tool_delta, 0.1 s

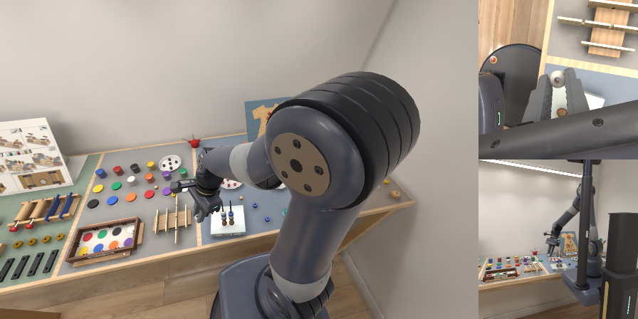R -130 557 263, -30 93 -22, -60 -1 80, 18. Base. Camera 700, 0 74 67, 100 0 0

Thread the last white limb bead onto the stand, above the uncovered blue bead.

R475491447497500507493 B500500500
